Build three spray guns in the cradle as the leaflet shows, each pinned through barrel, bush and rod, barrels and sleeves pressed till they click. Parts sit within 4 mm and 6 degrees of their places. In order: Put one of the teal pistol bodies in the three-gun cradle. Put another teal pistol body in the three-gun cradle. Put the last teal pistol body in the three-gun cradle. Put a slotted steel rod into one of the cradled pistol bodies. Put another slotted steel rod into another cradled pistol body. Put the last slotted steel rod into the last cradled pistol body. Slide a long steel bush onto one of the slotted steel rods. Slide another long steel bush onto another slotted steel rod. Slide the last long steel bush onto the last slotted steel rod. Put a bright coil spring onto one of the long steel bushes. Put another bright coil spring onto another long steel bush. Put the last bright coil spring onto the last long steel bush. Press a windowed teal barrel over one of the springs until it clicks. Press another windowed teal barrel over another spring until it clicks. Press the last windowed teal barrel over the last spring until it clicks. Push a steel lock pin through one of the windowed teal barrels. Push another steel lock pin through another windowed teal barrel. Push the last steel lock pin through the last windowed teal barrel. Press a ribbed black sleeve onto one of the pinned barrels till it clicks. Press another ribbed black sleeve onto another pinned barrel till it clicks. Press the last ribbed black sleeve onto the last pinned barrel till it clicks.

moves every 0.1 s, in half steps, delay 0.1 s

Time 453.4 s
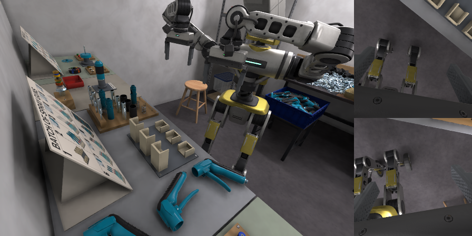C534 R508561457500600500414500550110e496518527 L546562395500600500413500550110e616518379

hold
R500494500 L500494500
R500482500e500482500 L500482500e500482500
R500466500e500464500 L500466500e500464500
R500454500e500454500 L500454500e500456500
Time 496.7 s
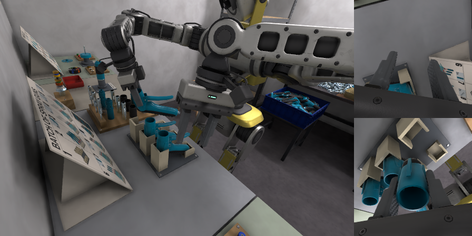C534 R476579390523597511484492598038e457524454 L517567320485598484402483488048e594512313

R482546536476424530500e490506554 L529560430520528476500
R488550526482446520500e492512544 L520564456512518484500
R496542512492474508500e496514518 L508550480506510492500
R500528502498492502500 L500528496
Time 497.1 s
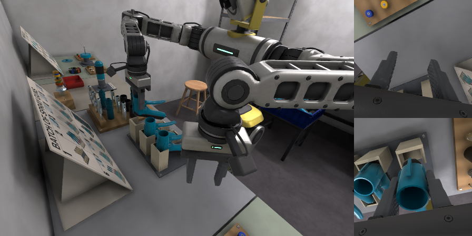C534 R473589396500600500440500580038e455525465 L523579307500600500400500504048e595519311

L500512500
hold
hold
hold
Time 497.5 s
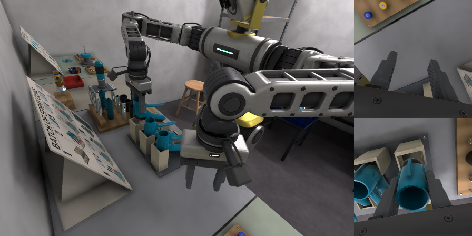C534 R472592396500600500439500579038e455526465 L523582307500600500400500506048e594520311

hold
hold
R498498500
hold
R500498500
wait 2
R500514500502502498500
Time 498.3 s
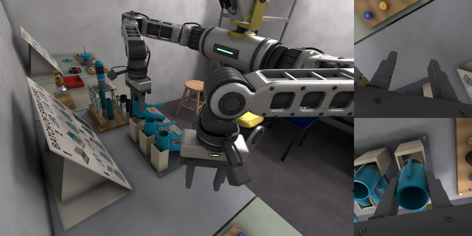C534 R472591396500600500439500580038e455526465 L523582307500600500400500506048e594520311

R502528500
R500538500
R500538500
R500534500
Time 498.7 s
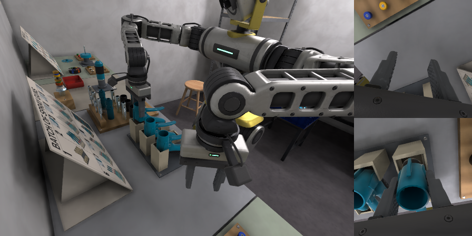C534 R472598396501600501440500580038e455529464 L523582307500600500400500506048e594520311

R500524500
hold
R500502500
hold
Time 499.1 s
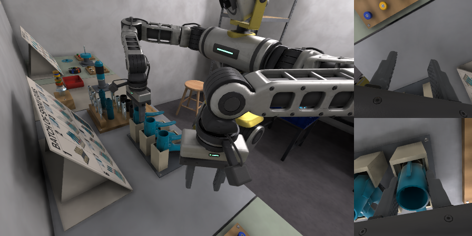C534 R472602396500600501440500580038e454532464 L523582307500600500400500506048e594520311

hold
R500500500500500498518
hold
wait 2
R500490500
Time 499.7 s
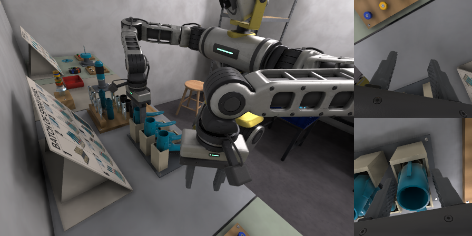C534 R472602396501600501440500580056e454532464 L523582307500600500400500506048e594520311

R500474500
R496446502
R486416504500504500500
R458418514500512500492
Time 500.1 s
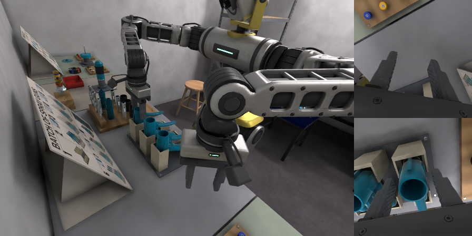C534 R472596396501600500440500580056e454529465 L523582307500600500400500506048e594520311

R418446527502522500500
R388476535502528500493e500492542
R378494539500530502500e500500538
R382502539500530502491e500506528
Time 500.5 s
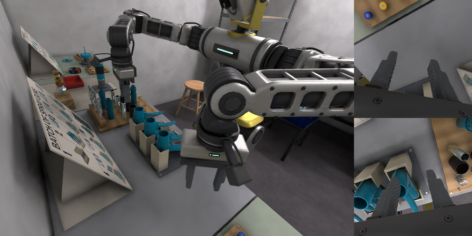C534 R456583401501600501452500588041e455524473 L522582307500600500400500506048e594520311

R388506537500530502500e500508518
R410512529500524502500e500506508
R442520518500514502500
R472518508500506500500
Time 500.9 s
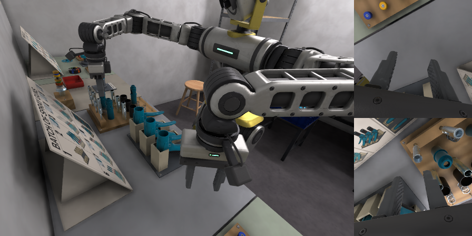C534 R432584409501600500472500596032e455526477 L522582307500600500400500506048e594520311

hold
R498500500
R500500500500500502500
R500500500
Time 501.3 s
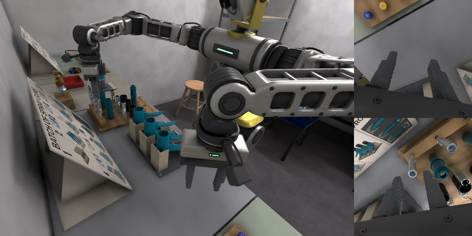C534 R429587410501600500475500597032e454527477 L523582307500600500400500506048e594520311

hold
R500504500
R500514500
R500528500
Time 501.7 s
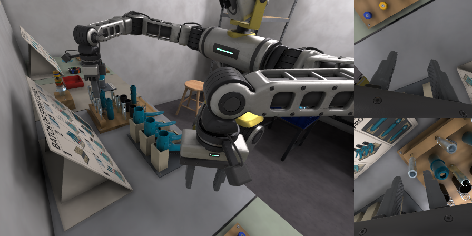C534 R429587410500600500475500597032e454527477 L523582307500600500400500506048e594520311

R502542498
R502542498
R500532500
R500518500
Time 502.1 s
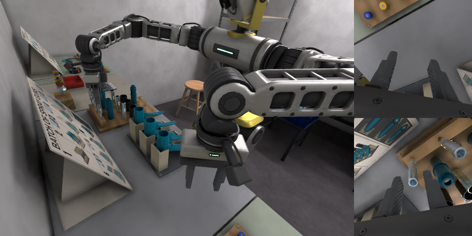C534 R429594409500600500475500597032e454530476 L523582307500600500400500506048e594520311

R500508500
hold
hold
R500500500500500500475
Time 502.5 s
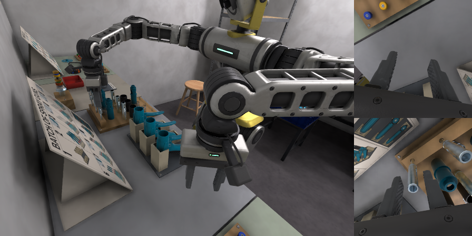C534 R429597409500600500475500597032e454531476 L523582307500600500400500506048e594520311

hold
hold
hold
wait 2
R500484500
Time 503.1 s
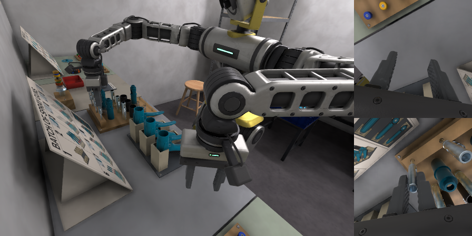C534 R429597409500600500475500597013e454531476 L523582307500600500400500506048e594520311

R500468500
R500454500
R504442498
R520424486
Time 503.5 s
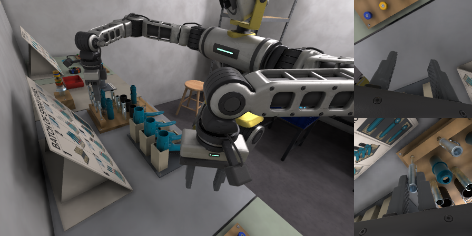C534 R429591409500600500475500597013e454529476 L523582307500600500400500506048e594520311

R542414470
R568430451
R588454437500500500500e506468458
R595466433e508470448
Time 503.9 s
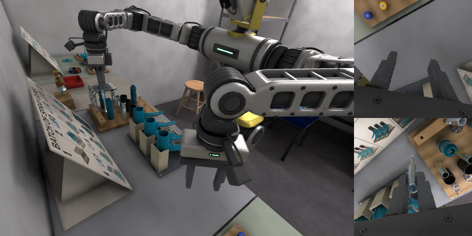C534 R440574401500600500475500597013e455522473 L523582307500600500400500506048e594520311

R597468431e510474442
R599468431e513474434
R599468429
R597466429
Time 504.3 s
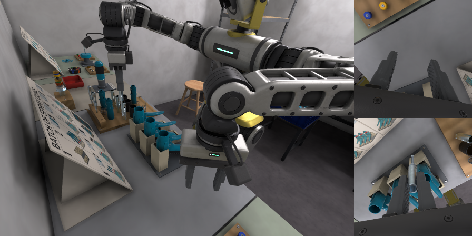C534 R459567388500600500475500597013e457516460 L522581307500600500400500506048e594520311

R597466431
R597468431
R595470431
R591480435
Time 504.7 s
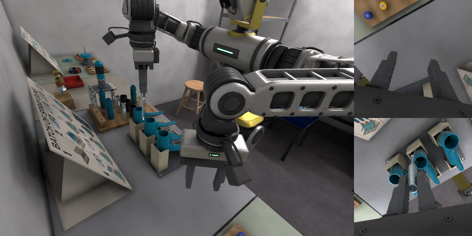C534 R484559371500600500475500597013e464511443 L523582307500600500400500506048e594520311

R584492441e549486434
R554512462
R522524484
R504520496
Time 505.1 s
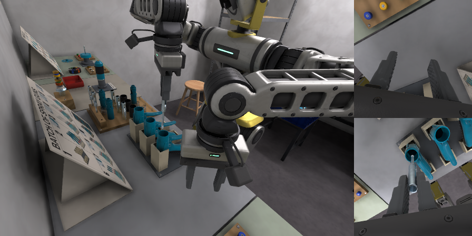C534 R499559361500600500475500597013e474508429 L523582307500600500400500506048e594520311

hold
hold
hold
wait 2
R500514500
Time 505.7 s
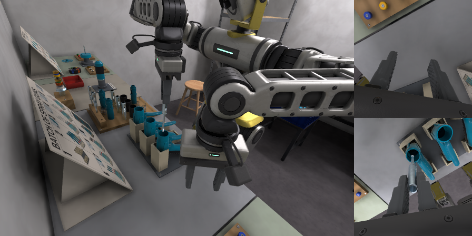C534 R499561361500600500475500597013e474510428 L522582307500600500400500506048e594520311

R500532500502500498500
R498554502
R498568500
R500560500500500498500
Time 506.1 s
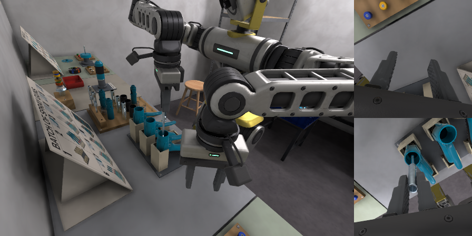C534 R499570361501600501475499597013e473513428 L523582307500600500400500506048e594520311

R502544500
R500536500
R500536500
R500532500
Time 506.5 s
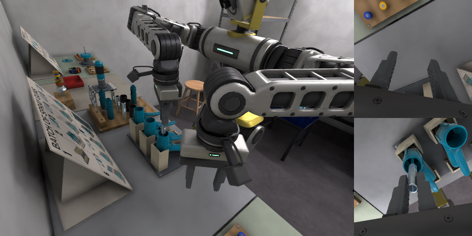C534 R499579361502600501475499597013e471519427 L523582307500600500400500506048e594520311

R500528500
R500516500
hold
hold
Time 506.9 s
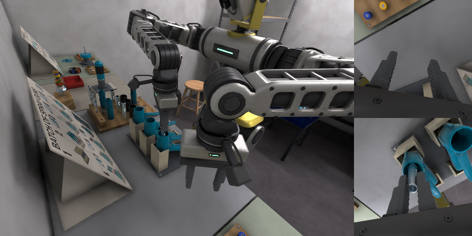C534 R499585361502600501475500597013e471522427 L523582307500600500400500506048e594520311

R500500500500500500517
hold
hold
hold
R500498500
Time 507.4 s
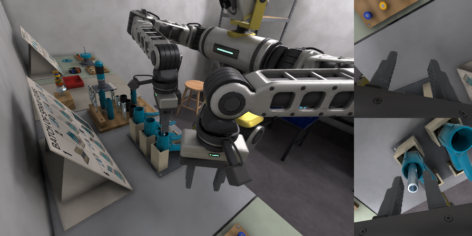C534 R499585361502600501475500597030e471522427 L523582307500600500400500506048e594520311

R500484500
R498462502
R488434510
R474418520
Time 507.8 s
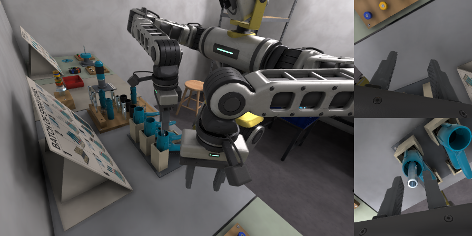C534 R499581361502600501475500597030e471520427 L523582307500600500400500506048e594520311

R444442544
R415480567500500502500e457488580
R401506577e455500590
R401514579e461506590
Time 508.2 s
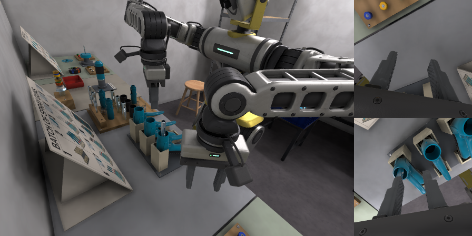C534 R487569370501600501475500597030e465514439 L523582307500600500400500506048e594520311

R403514579
R401514579
R401516579
R401516577
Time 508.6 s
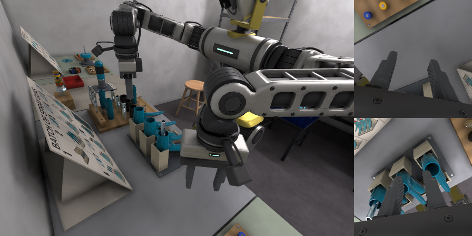C534 R465572387501600500475500597030e457517459 L523582307500600500400500506048e594520311

R403514577500500502500
R403514579
R401514579e500512558
R401518577500500502503e502510548
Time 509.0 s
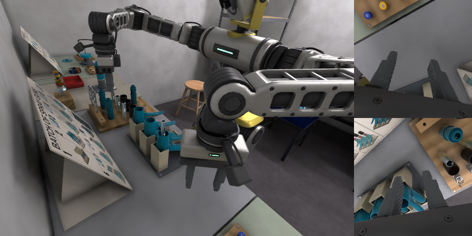C534 R443575404501600500475500597030e455522475 L523582307500600500400500506048e594520311

R405526575
R415540569
R440564546
R470582522
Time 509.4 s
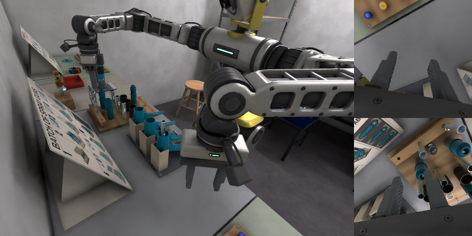C534 R422582421500600500475500597033e456525484 L523582307500600500400500506048e594520311

R490572506
R498548500
R502522498
R502506498500502500474
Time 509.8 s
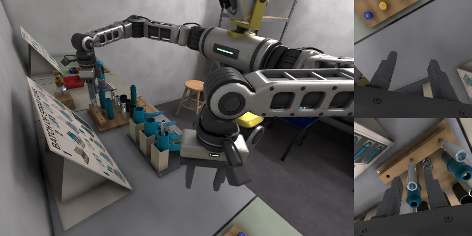C534 R418596424500600500475500597033e455532485 L523582307500600500400500506048e594520311

hold
R500500500500500500500
hold
hold
